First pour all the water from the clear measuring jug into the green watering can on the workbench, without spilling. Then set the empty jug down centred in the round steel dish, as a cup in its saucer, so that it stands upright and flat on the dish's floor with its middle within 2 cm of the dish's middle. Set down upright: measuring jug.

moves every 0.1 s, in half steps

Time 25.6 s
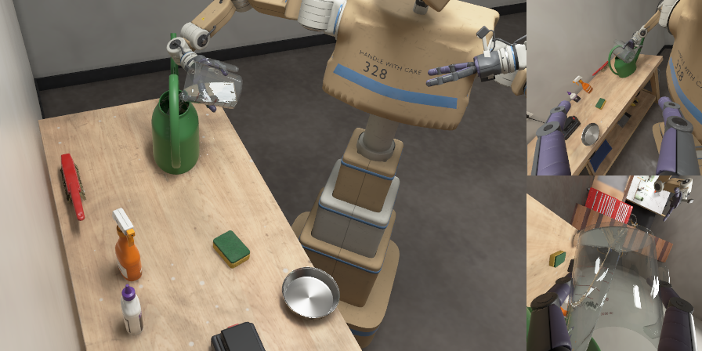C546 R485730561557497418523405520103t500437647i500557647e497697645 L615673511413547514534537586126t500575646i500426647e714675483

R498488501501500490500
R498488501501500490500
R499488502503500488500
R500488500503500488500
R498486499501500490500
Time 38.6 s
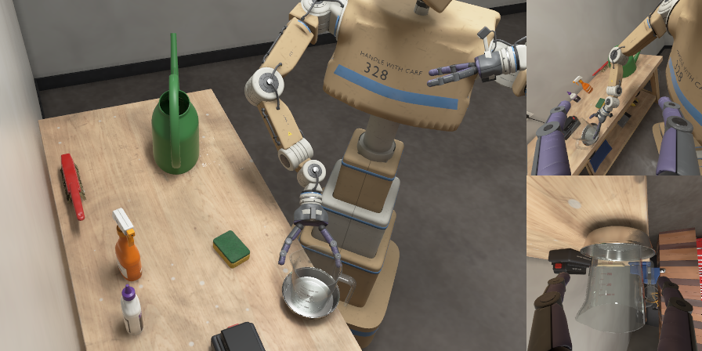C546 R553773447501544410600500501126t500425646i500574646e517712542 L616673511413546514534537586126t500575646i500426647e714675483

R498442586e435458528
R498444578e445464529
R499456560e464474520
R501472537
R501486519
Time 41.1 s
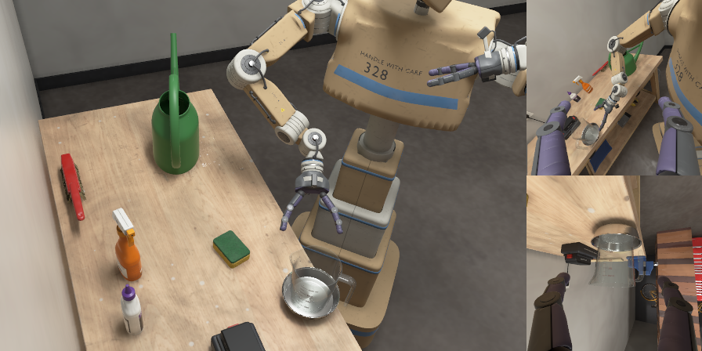C546 R553762463501544410600500501126t500425646i500574646e504703549 L616673511413546514534537586126t500575646i500426647e714675483

hold
hold
hold
hold
hold
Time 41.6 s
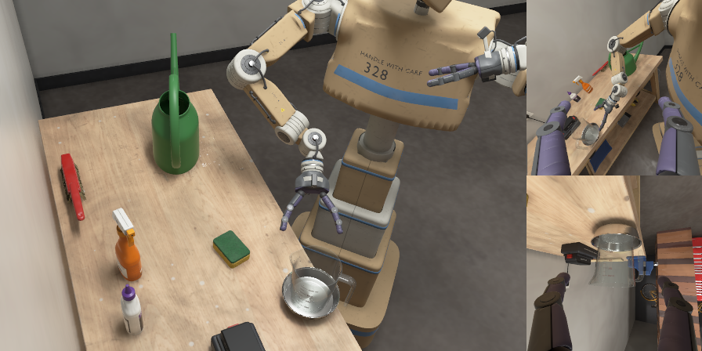C546 R553762463501544410600500501126t500425646i500574646e504703549 L616673511413546514534537586126t500575646i500426647e714675483

done
